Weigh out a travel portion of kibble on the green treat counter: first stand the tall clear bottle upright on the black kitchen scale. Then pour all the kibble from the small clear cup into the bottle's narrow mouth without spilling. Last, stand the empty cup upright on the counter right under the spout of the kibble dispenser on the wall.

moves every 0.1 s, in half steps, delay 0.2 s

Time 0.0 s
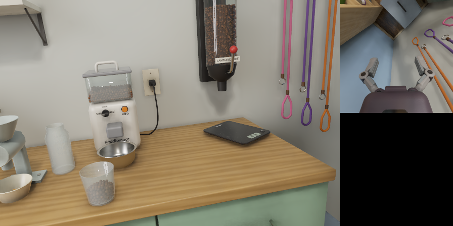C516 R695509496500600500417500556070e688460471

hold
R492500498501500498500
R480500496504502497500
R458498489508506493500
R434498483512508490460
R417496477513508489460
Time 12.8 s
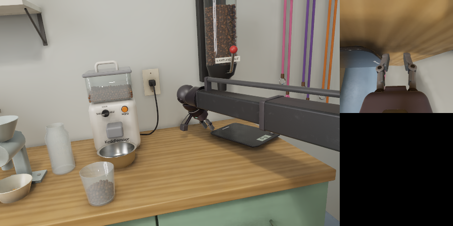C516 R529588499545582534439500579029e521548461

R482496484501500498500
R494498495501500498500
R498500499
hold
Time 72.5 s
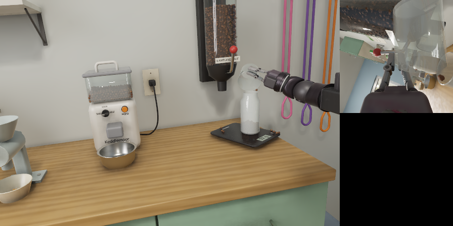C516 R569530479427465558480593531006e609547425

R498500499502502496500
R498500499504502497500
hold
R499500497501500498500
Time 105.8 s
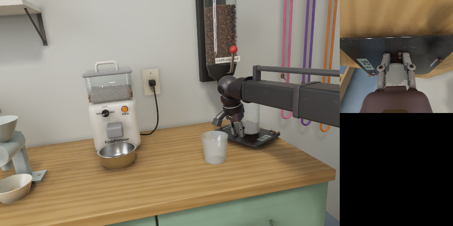C516 R556586469520596517435500576025e558539437

R525500475500494500500
R525500475500494500500
R526500473500494500500
R525500475500494500500
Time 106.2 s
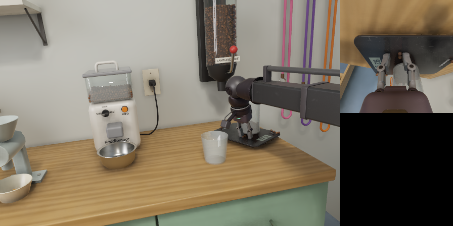C516 R560586464520596518432500573025e562539433

R524500476
R522500480500496500500
R521500482500496500500
R517500484500496500500
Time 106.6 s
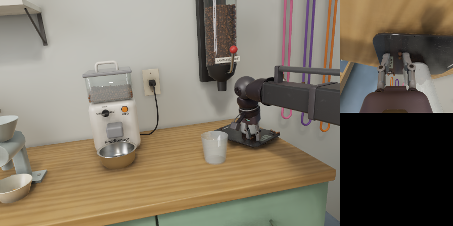C516 R566586458519596519429500571025e569539425

R513500489
R508500493
R505500496
hold
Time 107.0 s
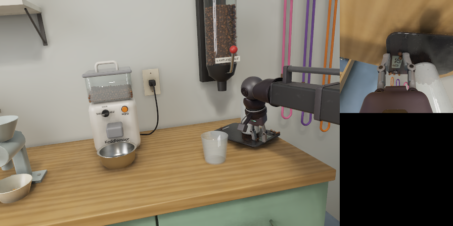C516 R569586455518596520427500569025e571539422

hold
hold
hold
hold
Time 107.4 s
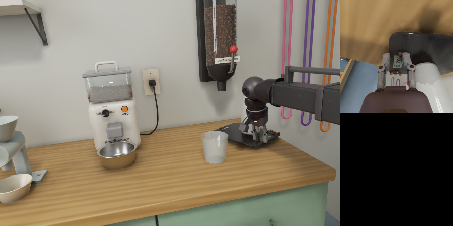C516 R570586455518596520427500569025e572539422

hold
R497500501501498498500
R494498503
R489498503
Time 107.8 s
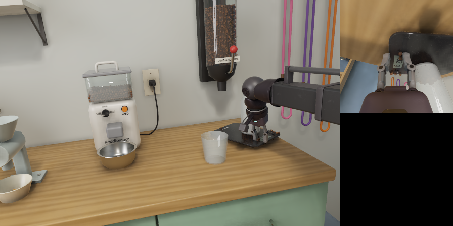C516 R570586455518596520427500569025e571539422

R490500502
R494500499
hold
R500500500500500500484
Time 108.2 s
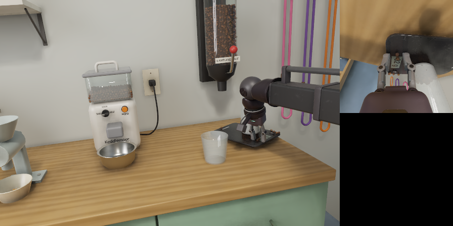C516 R568586455519596520427500568025e570539422

hold
hold
hold
hold
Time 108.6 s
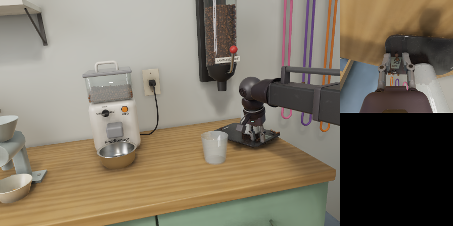C516 R568586455519596520427500568019e569539422

hold
hold
hold
hold
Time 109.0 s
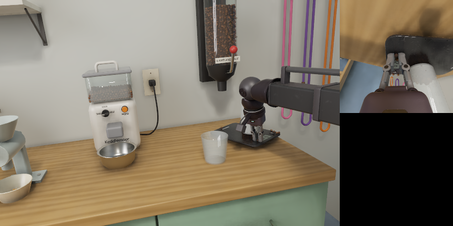C516 R568586455519596520427500568008e569539422

R500498500501500498500
R500498500502500496500
R500496500505500496500
R500494500507500495500
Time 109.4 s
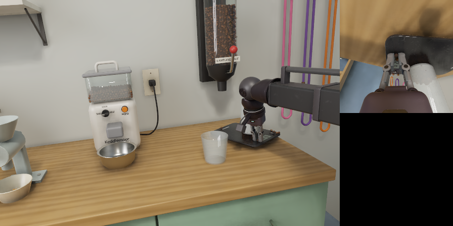C516 R568586455520596520427500568008e569539422

R500494500508500493500
R500494500508500493500
R499494502508500493500
R500492500508500493500
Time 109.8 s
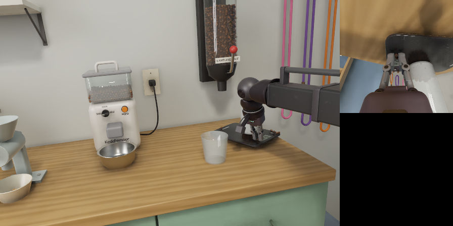C516 R568585455524594525427500568008e567539420

R500494500507500495500
R500494500505500494500
hold
R500498500504500497500
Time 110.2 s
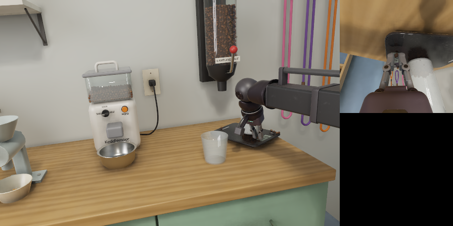C516 R568584455528591530427500568008e566539418

R500498500
hold
hold
hold
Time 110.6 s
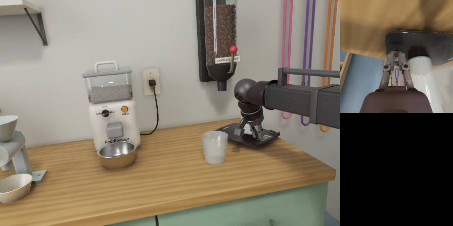C516 R568583455530590532427500568008e565540417

R502496501503496499500
R503492504507492495500
R503486506514486491500
R503480508522480489500
R500474509524478488500
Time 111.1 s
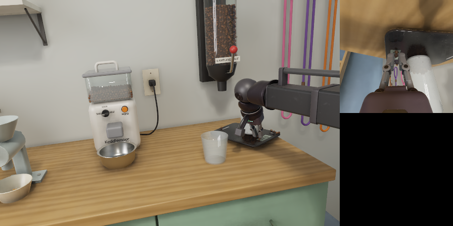C516 R568583456530589535425500566008e565539416

R497470510525476486500
R492468511525474486500
R490466511525474486500
R490462511528476485500
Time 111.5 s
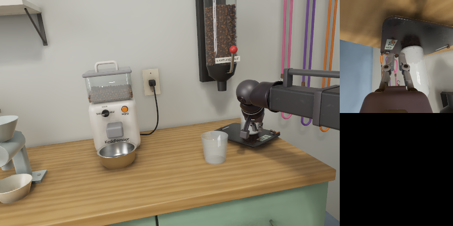C516 R568577458531578554415497553008e565539409

R491460513528478485500
R492456516530480486500
R491452518533484485500
R494446520534488486500
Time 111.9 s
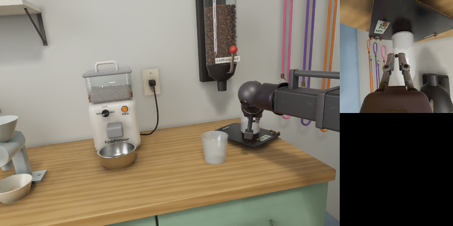C516 R565570460527562573407498536008e565539402

R498442521536492487500
R502440522537496490500
R506438523537498490500
R510440532534500491500
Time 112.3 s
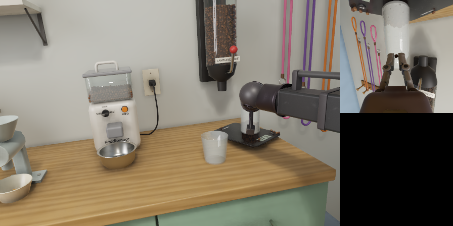C516 R564559464525540588404500527008e565539399

R513446541531502492500
R515462549521502495500
R515480549512502499500
R511490540
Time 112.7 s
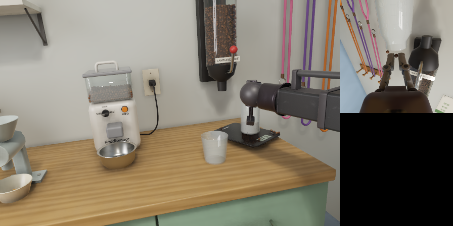C516 R566547471526515595404501526008e566539402

R508494524503500499500
R505496512
hold
R500500500
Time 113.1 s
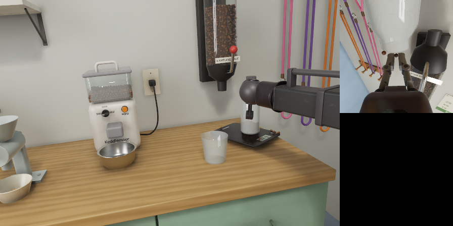C516 R568544479527510596404500527008e567539410

hold
hold
R500500500500500500540
R500500500500500500540
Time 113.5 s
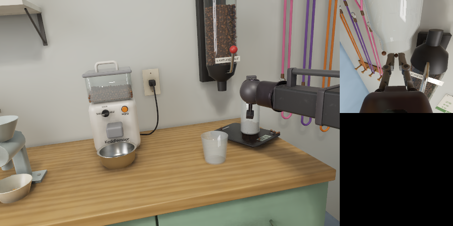C516 R569544479527509596404500527008e568539410

R500500500500500500540
R500500500500500500540
R500500500500500500540
R500500500500500500532
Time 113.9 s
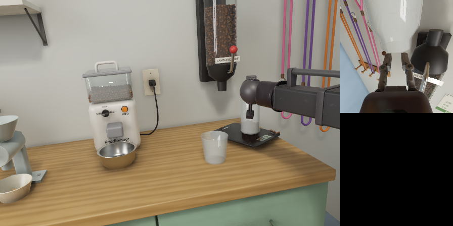C516 R569544479527509596404500527026e568539410

hold
hold
hold
hold
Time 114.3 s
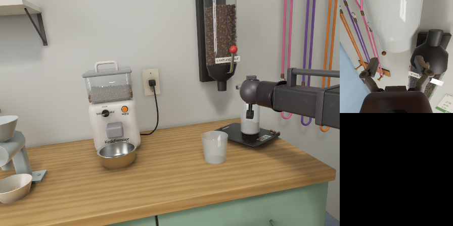C516 R569544479527510596404500527070e567539410

R500504500497500501500
R500508500
R500508500495502502500
R500510500495502502500
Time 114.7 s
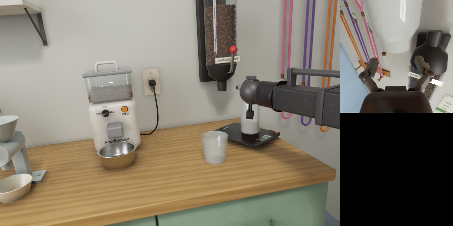C516 R569545479527511596404500527070e567539410

R500508500495500502500
R500508500
R500504500497500501500
hold
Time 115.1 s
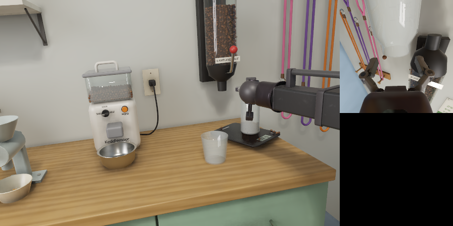C516 R568547479527514595404500527070e567540410

hold
R500500500500500500460
R500500500500500500460
R500500500500500500460
R500500500500500500460
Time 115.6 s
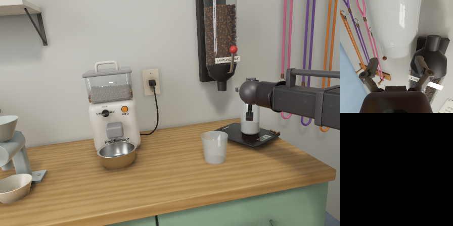C516 R568547479527515595404500528070e567540410

R500500500500500500467
hold
hold
hold
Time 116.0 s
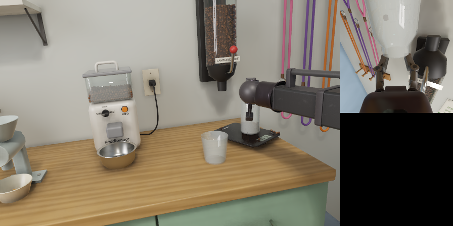C516 R568547479527515595404500528027e567540410

hold
hold
hold
R498498487
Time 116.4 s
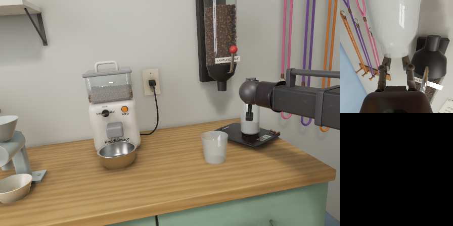C516 R568547479527515595404500528022e567540410

R494498469
R486506450495500502500
R481520438486500504500
R484538449477498506500
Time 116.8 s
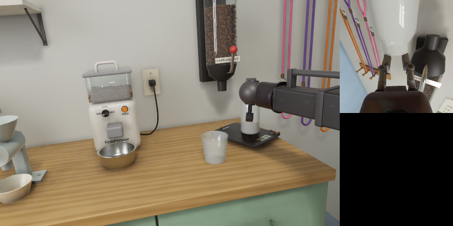C516 R567547475527515595404500528022e566539405

R491552466469498506500
R494558477466502509500
R498558478465504511500
R502554479467508512500
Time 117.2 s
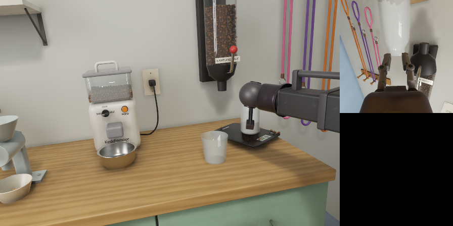C516 R564555465526533591404500527022e565539399

R508552480467512512500
R510548481468516513500
R512544481471518512500
R513540484471520512500
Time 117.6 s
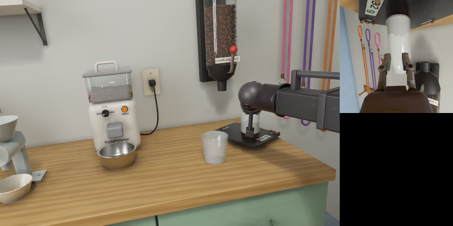C516 R565565461527553580405499532022e565539400

R512538486472520510500
R511536488471518512500
R510534489473516513500
R509530496475510514500
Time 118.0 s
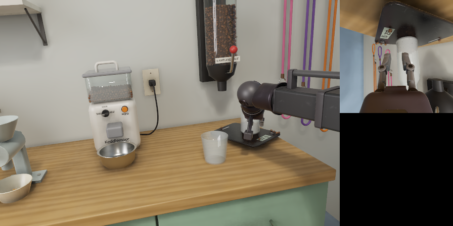C516 R567575457532573560412500547022e565539406

R504526500476506512500
R503522504478502511500
R502518505482498513500
R502516505483498511500
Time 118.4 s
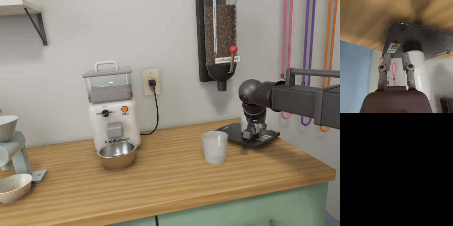C516 R569581456528585545415500553022e567539411

R502514505484498509500
R503510504487500507500
R504508502489500508500
R502506501490500506500
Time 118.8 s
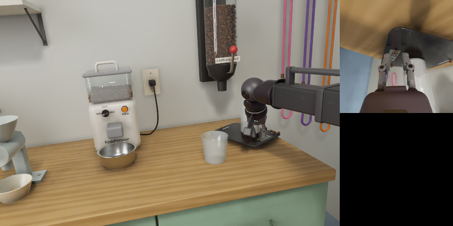C516 R569584457520592533414500552022e571539418

R501506503491500504500
R501504503494500503500
hold
hold
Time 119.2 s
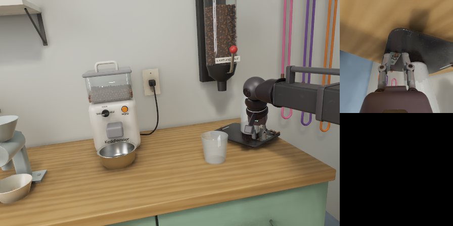C516 R569586457517595527414500552022e572539421

R500500500500500500487
hold
hold
hold
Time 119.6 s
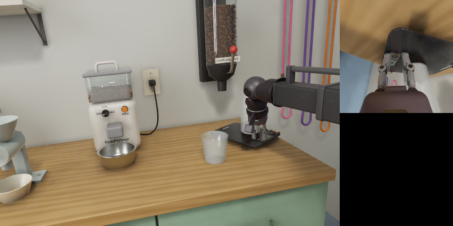C516 R570586457516595526414500552021e572539422

hold
hold
R500498500503500499500
R500496500506500497500
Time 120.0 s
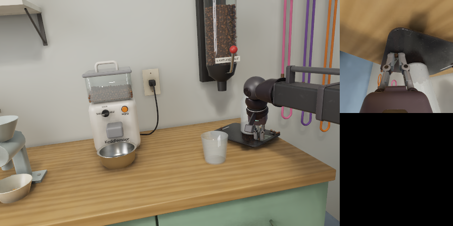C516 R570586458516595526414500552008e572539422

R500494500510500494500
R500494500510500494500
R502494501510500494500
R500492500510500494500
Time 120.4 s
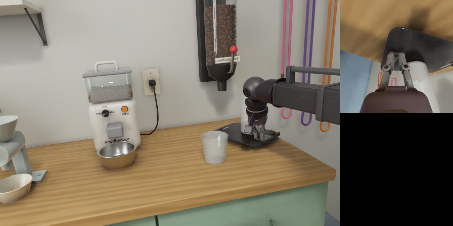C516 R569585458518594530414500552008e572539420

R500490500510500494500
R500492500507500495500
R500494500506500497500
hold
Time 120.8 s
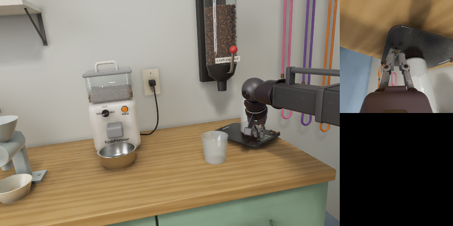C516 R570584458522591536414500552008e570539417

hold
hold
R500502500497500501513
R500504500496500503500
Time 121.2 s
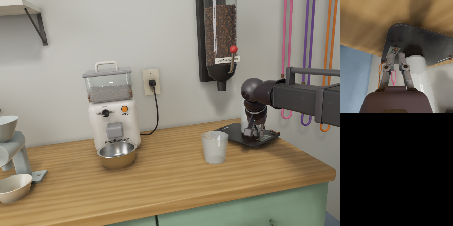C516 R569583457524589539414500552008e569539416

R502506501494500503500
R504508502491500504500
R501510503489500508500
R501510503489500508500
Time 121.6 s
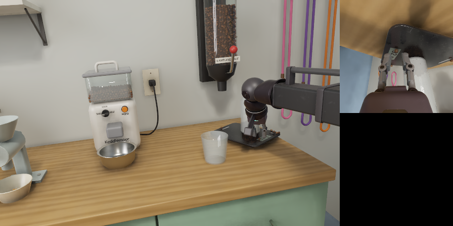C516 R570584458521591535414500552021e570539418

R502508501490500506500
R502506501488500505500
R502504501490500506500
R499504502493500505500
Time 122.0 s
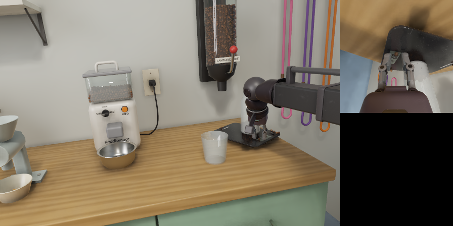C516 R570586458517594528414500552021e572539420

R500504500494500503500
hold
hold
hold
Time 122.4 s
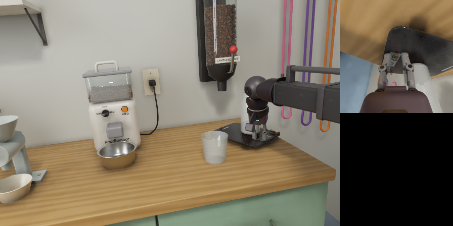C516 R570586458514596523414500552021e574539424

R500500500500500500488
hold
hold
hold
hold
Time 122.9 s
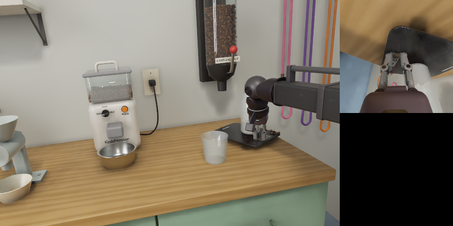C516 R570586458514596523414500552011e574539424

hold
hold
hold
hold
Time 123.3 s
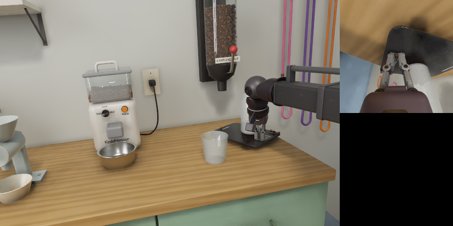C516 R570586458514596523414500552008e574539424

R500500500503500499500
R500498500506500497500
R500494500509500496500
R500492500510502494500
R500492500510502494500
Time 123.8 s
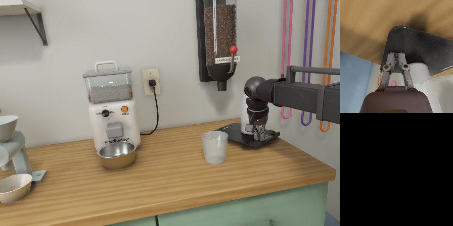C516 R570586458516595526414500552008e573539422

R500492500510500494500
R500492500511500492500
R500492500510500494500
R500494500509500496500
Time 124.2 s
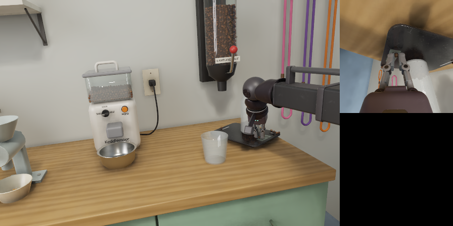C516 R570584458520593532415500552008e571539420

R500496500
R500498500503500499500
R500500500
hold
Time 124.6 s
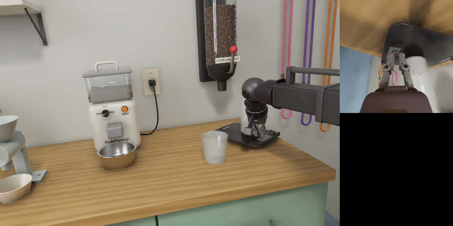C516 R570583458522590537415500552008e570539417

hold
R500498500504498497500
R499492502509496496500
R496484503517492493500
R494478503523490490500
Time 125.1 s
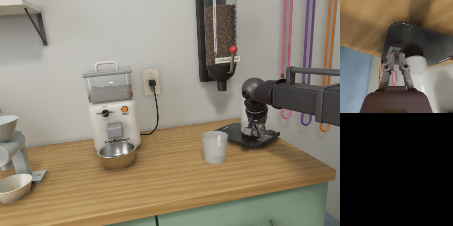C516 R570583458523589538415500552008e570539416

R494472503527488487500
R492468507529488488500
R491464509529488488500
R492460511529488488500
